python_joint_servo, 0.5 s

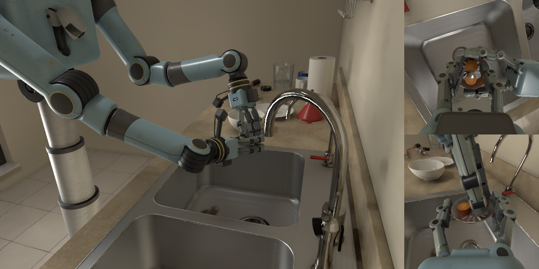R joints 38 -12 26 84 -53 59, 611 100 296, 39 90 -19, 92 -37 14, 72. L joints 34 -9 67 10 -82 -16, 621 89 308, 30 -32 -90, -38 -91 19, 33. Torso joints 666. Camera 780 -700 675, -34 85 -40, 94 35 -6
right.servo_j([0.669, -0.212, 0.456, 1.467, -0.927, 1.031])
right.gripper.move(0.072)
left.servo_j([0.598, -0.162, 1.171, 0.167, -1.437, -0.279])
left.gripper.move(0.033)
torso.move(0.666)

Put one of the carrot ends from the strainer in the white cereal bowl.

right.servo_j([0.668, -0.212, 0.459, 1.466, -0.927, 1.033])
right.gripper.move(0.052)
left.servo_j([0.600, -0.161, 1.166, 0.168, -1.434, -0.279])
left.gripper.move(0.000)
